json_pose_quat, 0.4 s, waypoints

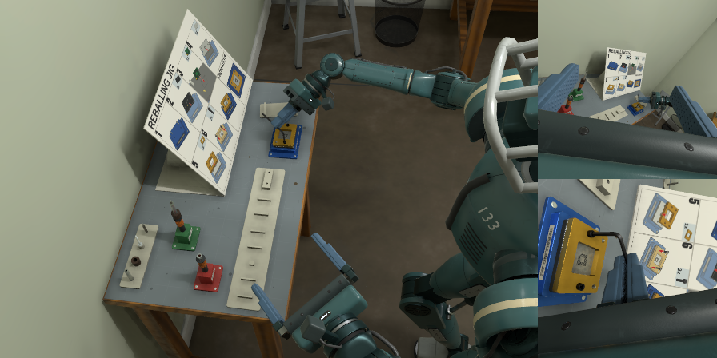R 560 -400 78, 66 57 -49, 34 35 87, 3. L 425 190 446, 66 -75 -7, -70 -65 30, 110. Base. Camera 325 569 1240, 16 -55 -82, -98 -16 -9
{"right": {"position": [0.560, -0.400, 0.078], "rotation": [0.220, 0.341, 0.792, 0.456], "gripper": 0.003}, "left": {"position": [0.425, 0.190, 0.446], "rotation": [0.371, 0.705, -0.195, 0.572], "gripper": 0.110}, "base": [0.000, 0.000, 0.000]}

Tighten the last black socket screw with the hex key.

{"right": {"position": [0.558, -0.402, 0.073], "rotation": [0.237, 0.371, 0.778, 0.448], "gripper": 0.000}}
